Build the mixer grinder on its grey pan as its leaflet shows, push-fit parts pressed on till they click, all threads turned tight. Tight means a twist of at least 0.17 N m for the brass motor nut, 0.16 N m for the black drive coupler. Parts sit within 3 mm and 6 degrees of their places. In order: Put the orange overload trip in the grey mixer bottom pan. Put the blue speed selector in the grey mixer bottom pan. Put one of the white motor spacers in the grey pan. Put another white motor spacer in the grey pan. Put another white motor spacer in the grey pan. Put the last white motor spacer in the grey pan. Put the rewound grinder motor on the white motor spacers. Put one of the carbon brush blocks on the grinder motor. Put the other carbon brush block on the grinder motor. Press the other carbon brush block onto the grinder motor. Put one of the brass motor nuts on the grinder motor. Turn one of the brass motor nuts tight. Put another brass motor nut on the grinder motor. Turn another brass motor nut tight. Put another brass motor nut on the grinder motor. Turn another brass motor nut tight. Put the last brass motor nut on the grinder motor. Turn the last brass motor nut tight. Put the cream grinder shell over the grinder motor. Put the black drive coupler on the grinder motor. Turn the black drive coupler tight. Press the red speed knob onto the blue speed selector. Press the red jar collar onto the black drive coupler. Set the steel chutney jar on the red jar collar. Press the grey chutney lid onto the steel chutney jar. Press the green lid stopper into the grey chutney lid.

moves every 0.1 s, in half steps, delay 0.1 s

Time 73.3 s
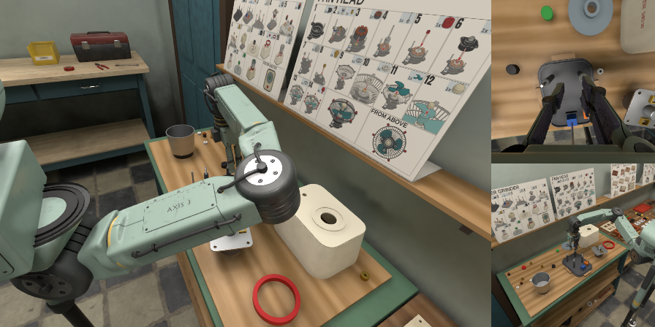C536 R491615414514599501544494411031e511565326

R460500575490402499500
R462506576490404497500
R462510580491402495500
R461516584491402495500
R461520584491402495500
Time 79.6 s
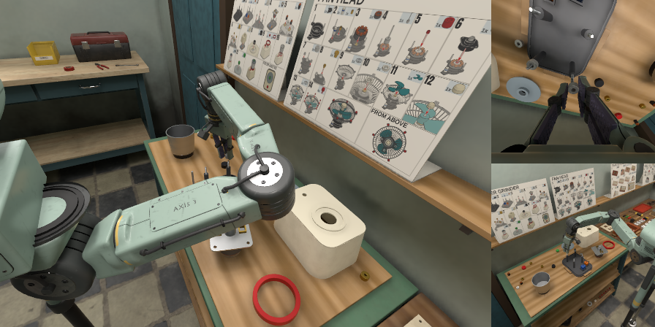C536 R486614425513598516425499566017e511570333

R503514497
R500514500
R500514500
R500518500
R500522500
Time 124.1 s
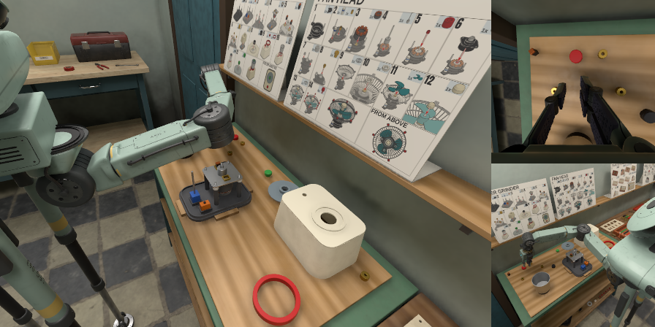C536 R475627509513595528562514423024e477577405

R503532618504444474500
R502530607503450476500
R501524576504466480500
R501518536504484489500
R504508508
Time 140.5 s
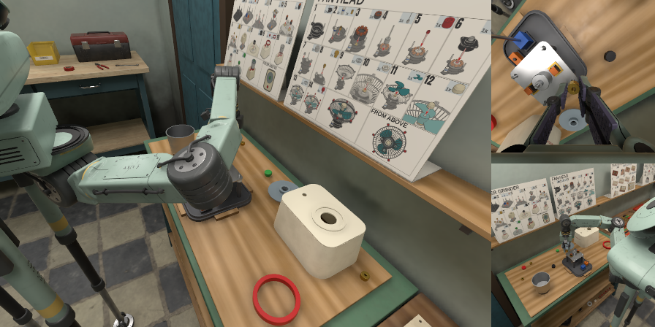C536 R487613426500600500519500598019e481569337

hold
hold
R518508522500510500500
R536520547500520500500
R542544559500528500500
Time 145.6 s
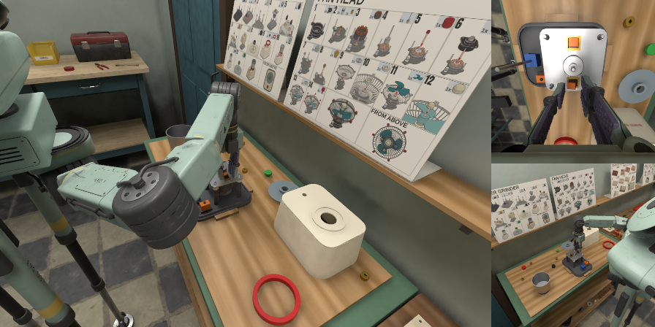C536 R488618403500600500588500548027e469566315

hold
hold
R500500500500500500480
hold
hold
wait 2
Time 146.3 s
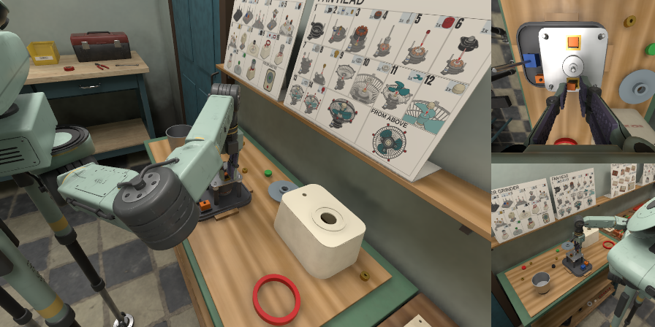C536 R487618403500600500588500548014e469566315

hold
hold
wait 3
R500508500
R500516500
R500520500
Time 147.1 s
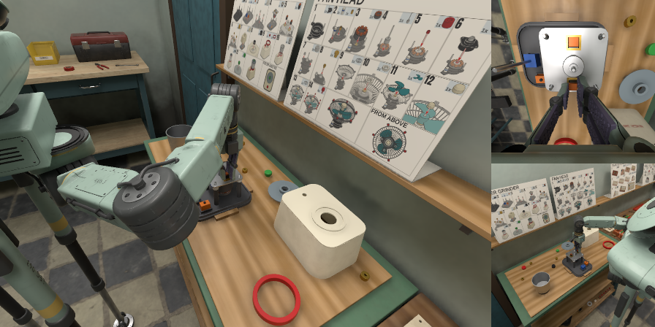C536 R487618403500600500588500548013e469567315

R500522500
R500522500
hold
hold
R500514500
R500506500
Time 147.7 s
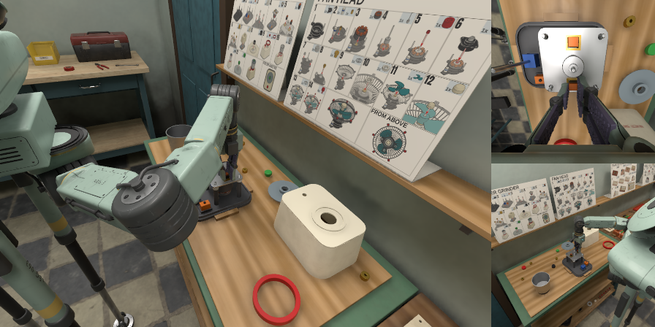C536 R488619403500600501588500548013e469567315

R500502500
R500498500
hold
R500498500
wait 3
R500500500
hold
hold
R500500500500500500515
hold
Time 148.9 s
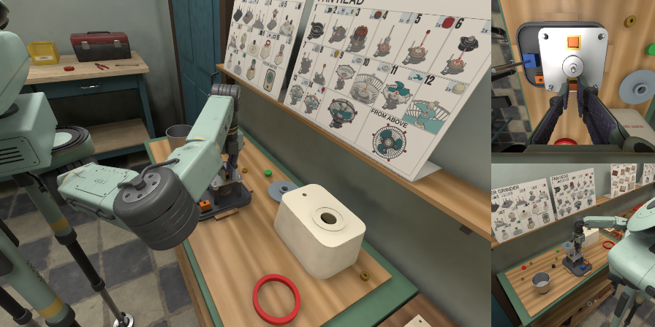C536 R488618403500600500588500548013e469567315

hold
hold
hold
hold
R500496500
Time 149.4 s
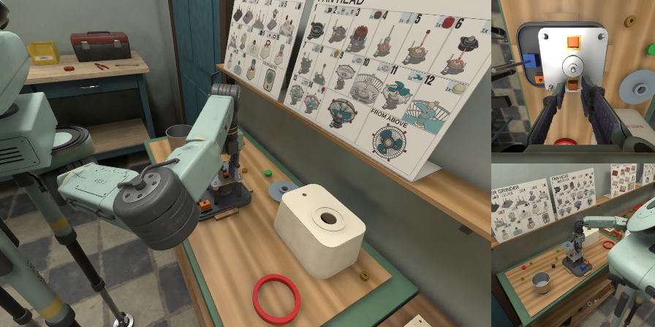C536 R488618403500600500588500548028e469567315

R500488500
R500478500
R500472500
R500476500
hold
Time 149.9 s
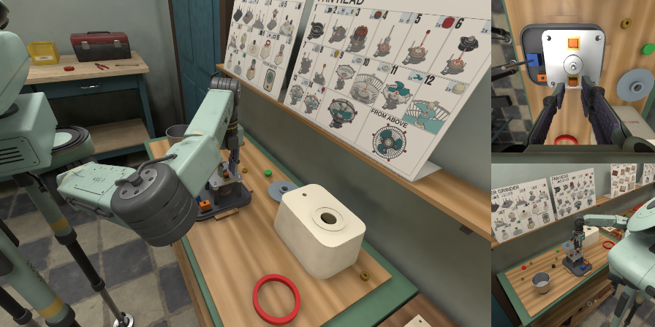C536 R488614403500600500588500548028e469565315

R500498500
hold
hold
R519494525500482500504
R540492554500460500500
R550504581500444500500
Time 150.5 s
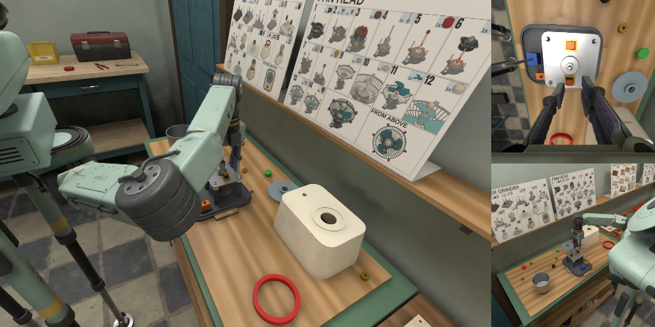C536 R491612408500600500581500559032e473565321

R549522591498438499500
R542540599500432500500
R532556600501432498500
R522570597503432499500
R516574591503436499500
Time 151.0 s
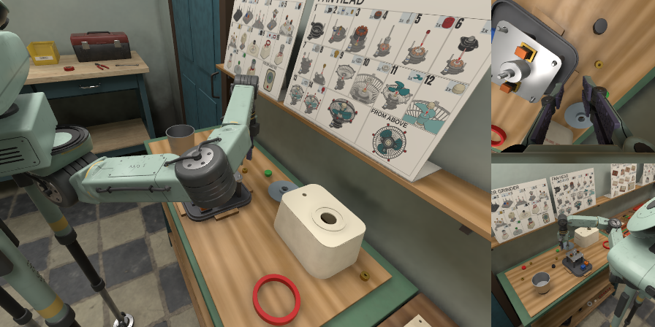C536 R500621431499600499539501592032e483572341

R509572578503446499500
R503566564503454499500
R501542536501474496500
R500520513501490496500
R499506502
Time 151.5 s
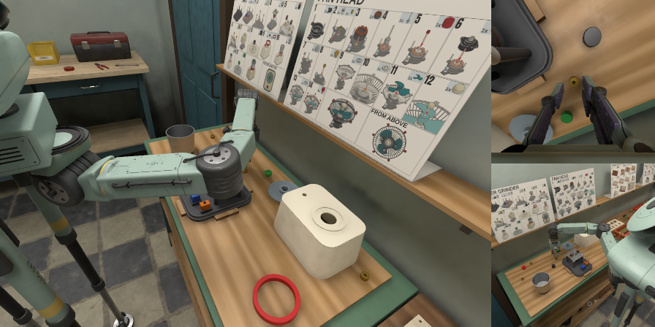C536 R502636446500600499502501600032e488581358

R500502500502500501500
hold
hold
R500516500500502500500
R500532500
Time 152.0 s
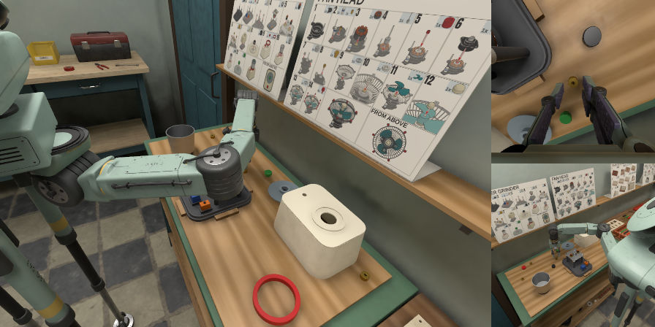C536 R502637447500600500502500600032e488582358

R500540500
R501532498
R501518498
hold
hold
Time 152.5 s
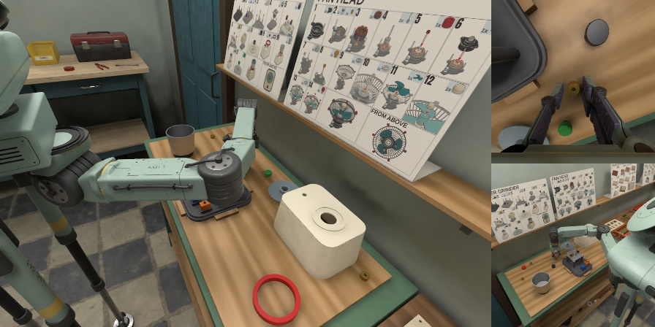C536 R502644446500600500502500600032e488586357

R500500500500500500479
hold
hold
hold
hold
hold
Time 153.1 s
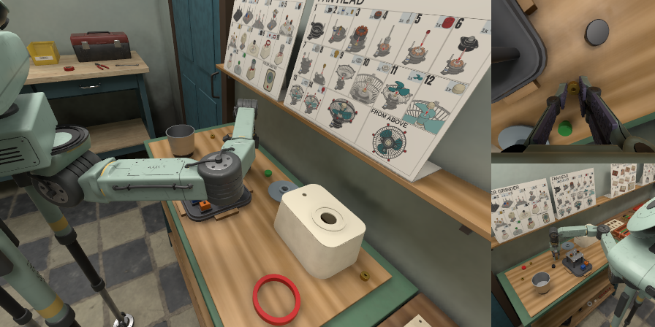C536 R502644446500600500502500600020e488586357

R500498500
R500486500
R499468497500498500500
R490446486500482500500
R478430470500464500500
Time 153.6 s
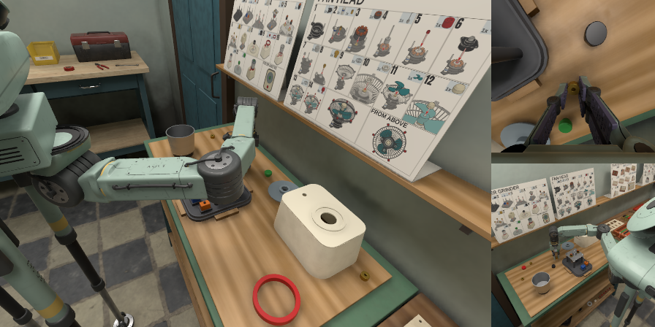C536 R502641446500600500502500600019e488584357

R468420456500448500500
R463418451500440500500
R460418446497436501500e481452452
R458424445497438501500e476442450
R460440448499444502500
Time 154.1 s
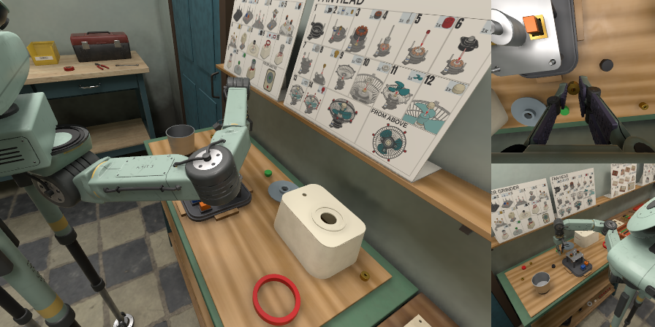C536 R494621435501600500458500591019e485575346

R464460453499452502500
R480486471497472501500
R491502489
R498508499
hold
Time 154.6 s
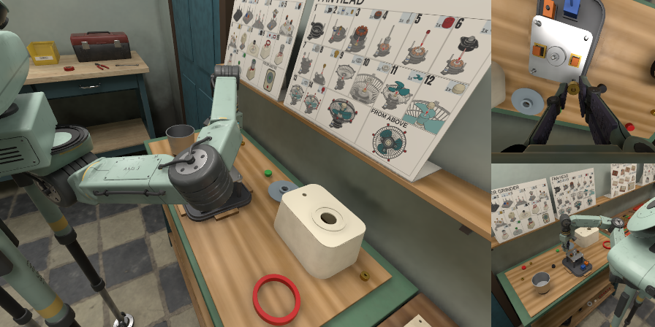C536 R487613426500600500431501572019e482570338

hold
hold
R500506500
R501514498
R501518498
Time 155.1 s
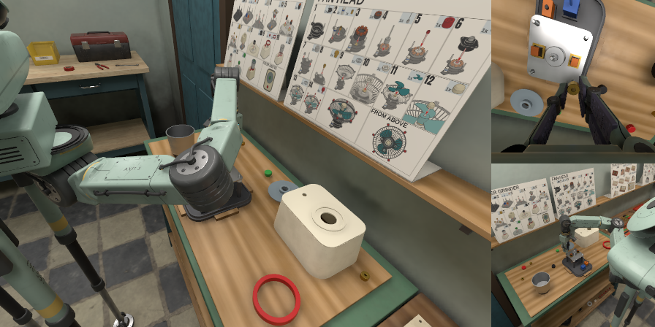C536 R487614426500600499431501572019e482571338

R500516500
R499518502
R500520500
R500514500
hold
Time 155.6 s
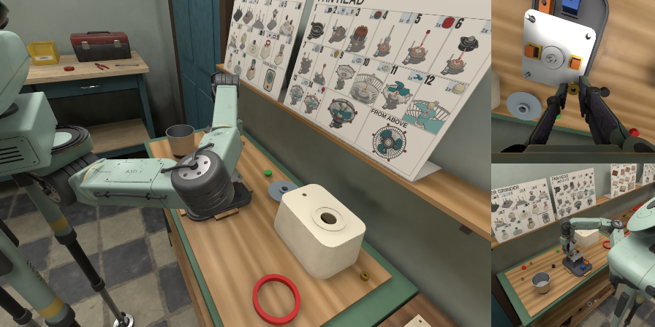C536 R487619426500600500431501572019e482573337

hold
R500504500500548500500
R500504500500596500500
R499504502500618500500
R499504502500620500500
R499504502500620500500
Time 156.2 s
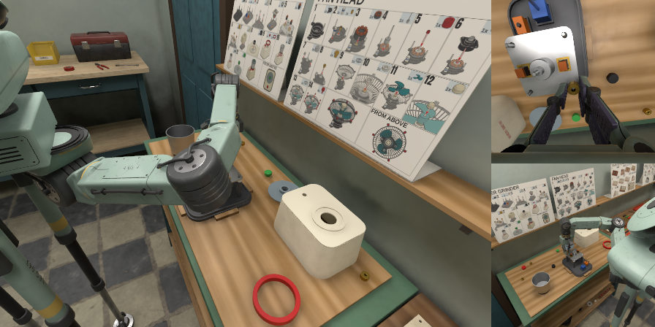C536 R487619426500600499477501597019e481569337

R499504502500620500500
R501504503500622500500e496486501
R501504503500622500500
R501504503500622500500e502504501
R501502503500620500500e500502500
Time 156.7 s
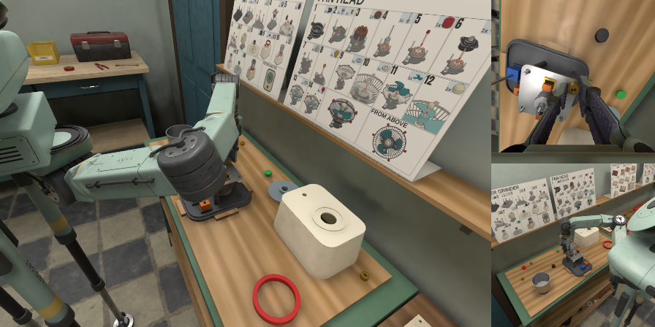C536 R487619426500600499575501566019e479562336

R503502503500622500500e504512499
R503502503501622498500
R504502501501622498500e502504501
R504502501500620500500e501502498
R504502501500618500500e504508501
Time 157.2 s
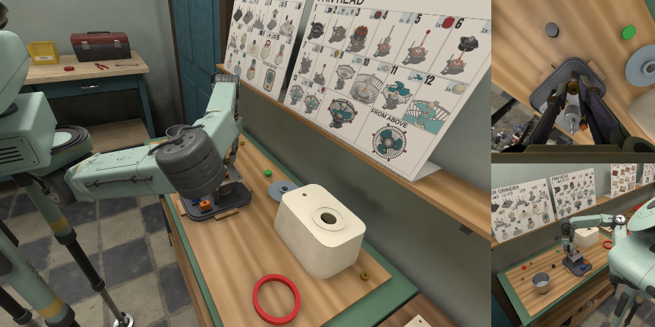C536 R487619426500600500593500464019e479562336

R504502501501622498500e500500500
R504502499501622498500e499500497
R503502499500620500500e498498499
R503502499498620499500e501502498
R503502499498622499500e502502501
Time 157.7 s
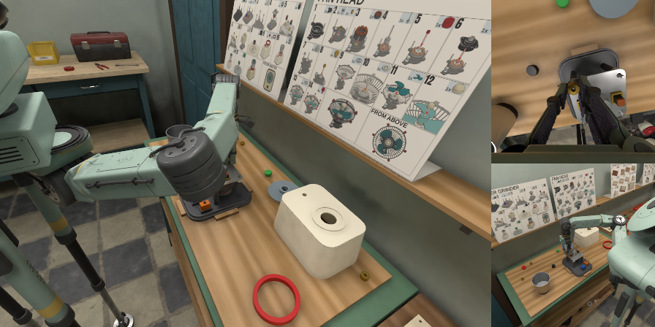C536 R487619426500600500514500401019e479563336

R503502499498622499500e497492501
R503500499498622499500e500500500
R501500498498620499500
R501500498500612500500e490476499
R501500498500572500500
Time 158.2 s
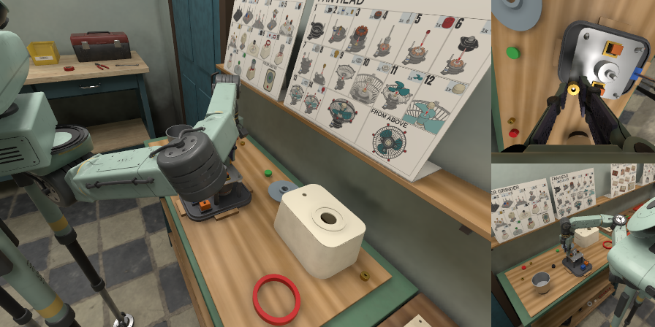C536 R487619426500600500419500442019e478562336

R501500498498528499500
hold
hold
R501500498500500500510
R501500498500500500505
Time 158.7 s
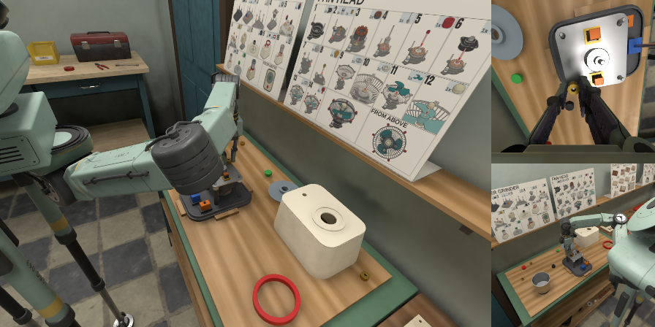C536 R487619426500600500404500470019e477559336

hold
hold
R499500502500492500500
R501500503500450500500
R501500503500406500500
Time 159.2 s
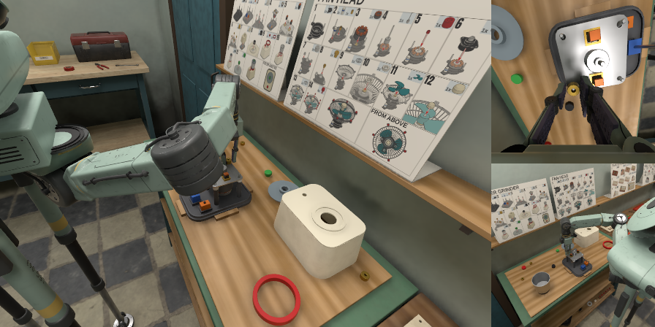C536 R487619426500600500405500469024e477559336

R501500503500384500500e518544503
R499498502500376500500
R500498500500376500500
R498500499500376500500
R498502499500376500500
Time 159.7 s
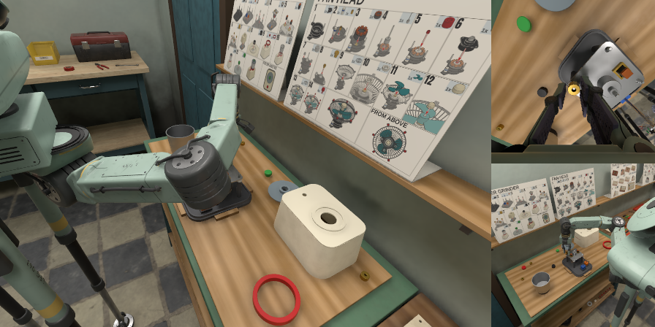C536 R487618426500600500485500401024e482571337

R499500502500378500500e503508503
R500500500500378500500
R500500500500376500500e500498500
R498502499500376500500e499496497
R501500498500376500500
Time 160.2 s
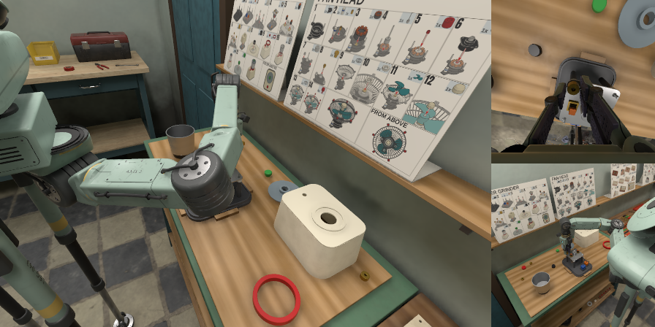C536 R487619426500600500582500443024e482572337

R501500498500378500500e499498497
R500500500500378500500
R500498500500378500500e497490497
R500500500500380500500e498494499
R503500499500378500500e501504498
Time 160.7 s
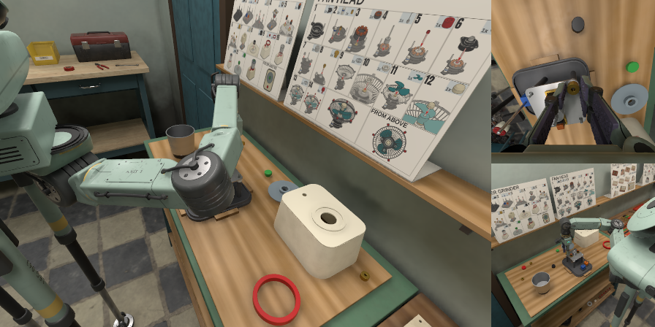C536 R487619426500600500592500539024e482573337

R500500500500376500500e500500500
R500500500500376500500
R500500500500376500500e500500500
R500502500499378502500e498494499
R502500501500376500500
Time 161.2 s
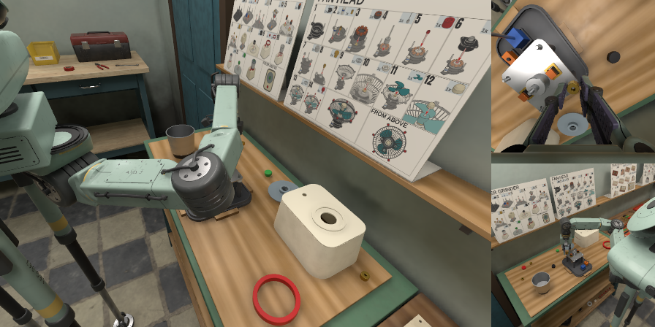C536 R487619426500600500506500600024e482573337

R500500500500378500500e500500500
R500500500500384500500e499496502
R498498499500424500500
R500500500500472500500
hold
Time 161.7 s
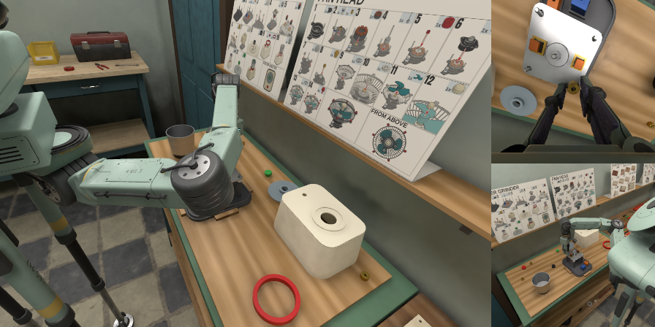C536 R487619426500600500421500561024e482573337

R500500500
R500500500500500500490
R500500500
R500500500
hold
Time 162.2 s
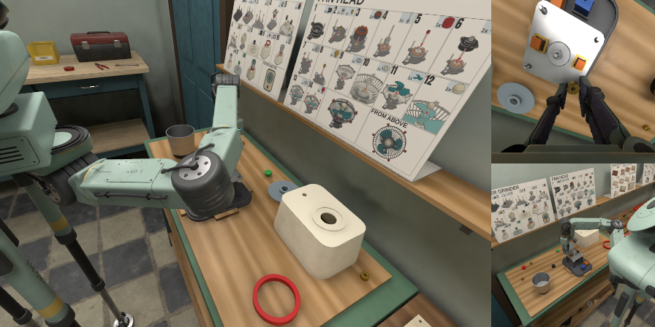C536 R487619426500600500419500559020e482573337

hold
R500500500500500500493
R500500500500508500504
R500500500500550500500
R500500500500596500500
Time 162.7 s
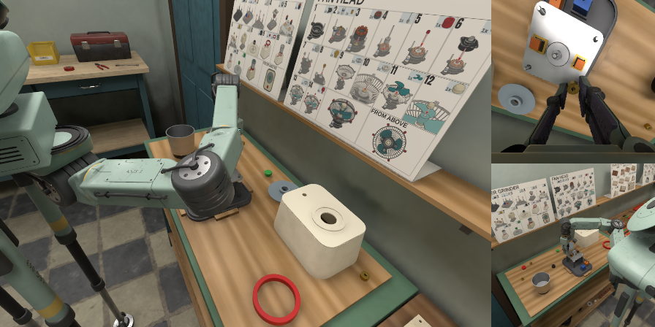C536 R487619426500600500423500563020e482573337

R500500500500618500500
R500500500500624500500
R500500500500626500500e482452497
R500500500500622500500e490472499
R500500500500622500500e496490501
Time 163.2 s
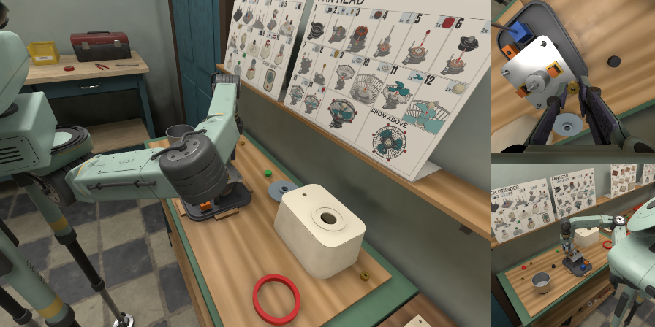C536 R487619426500600500519500598020e479564336

R500500500500620500500e497494501
R500500500500624500500e499498502
R500500500500622500500e499498502
R499500502500624500500e501502503
R501500503500624500500e501500503
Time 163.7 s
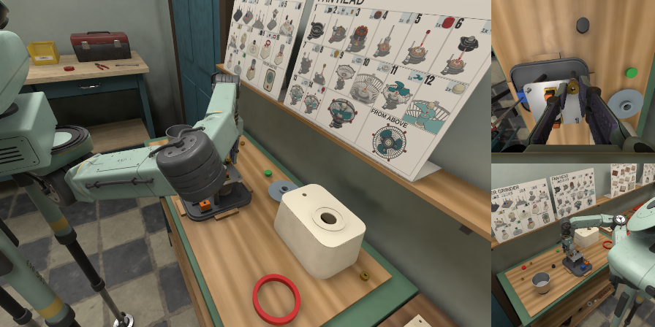C536 R487619426500600500599500517020e479562336

R501500503500626500500e503504503
R502500501500624500500e499498502
R502500501500624500500e501504503
R502500501500624500500e497494501
R502500501500622500500e501502503
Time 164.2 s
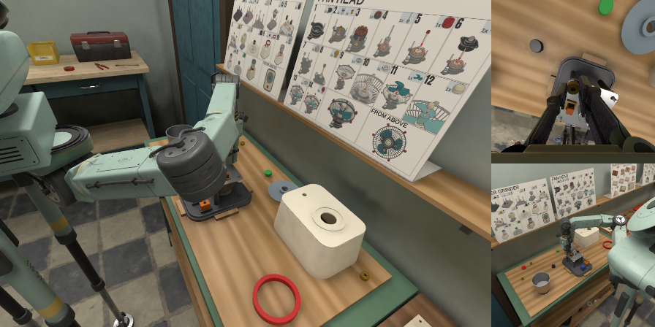C536 R487619426500600500566500425020e479563336

R502500501500622500500e499496502
R502500501500624500500e502506501
R502500501498622499500e499496502
R502500501498624499500e503506503
R502500501499624497500e498494499
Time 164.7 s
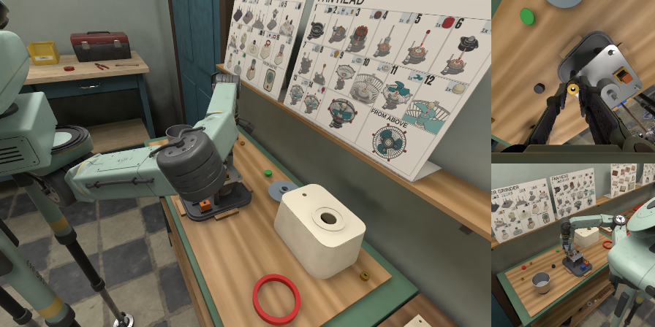C536 R487619426499600500463499407020e479562336

R502500501501626498500
R502500501500616500500
R502500501500574500500
hold
hold
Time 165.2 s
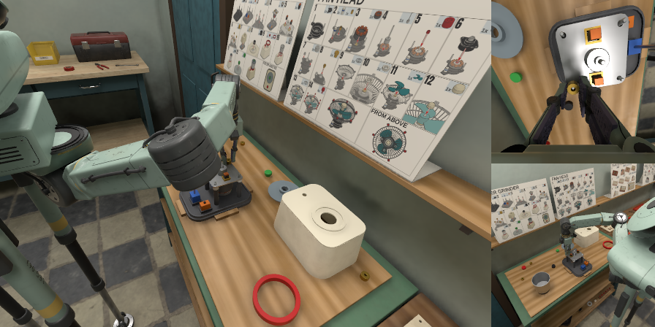C536 R487619426500600500405500470020e476557336

hold
R502500501500500500510
R502500501500500500505
hold
hold
R500500500500474500500
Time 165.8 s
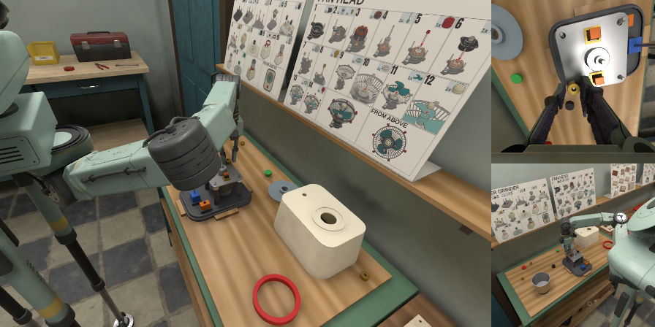C536 R487619426500600500404500471025e476557336

R500500500500426500500
R500500500500390500500e519544500
R500498500500378500500
R500498500500380500500
R500500500500380500500
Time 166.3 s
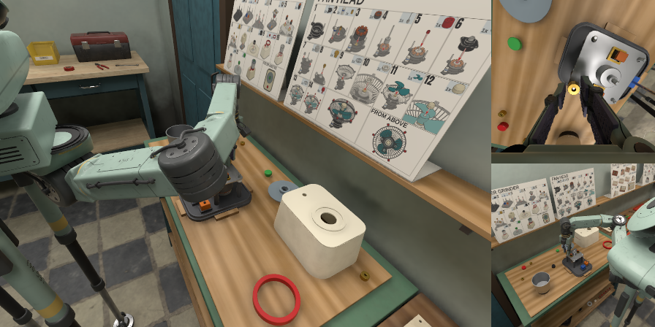C536 R487619426500600500453500412025e480566336

R500500500500376500500
R500502500500376500500e513542504
R499500502500376500500e506516502
R497500501500376500500e502506501
R498500499501376498500e500502500
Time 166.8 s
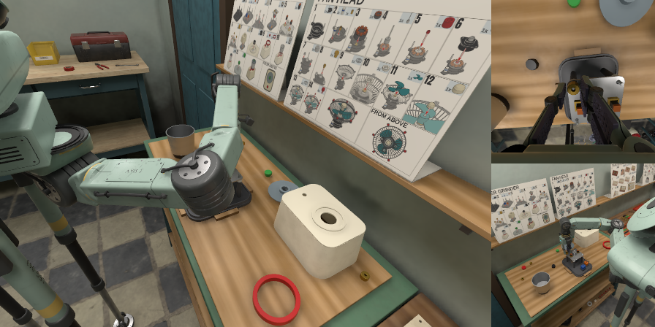C536 R487619426499600500549500413025e482573337

R501502498500378500500e499498497
R503500499500378500500
R500498500500378500500e497492497
R498500499500376500500e498496499
R501500498500376500500e499498502
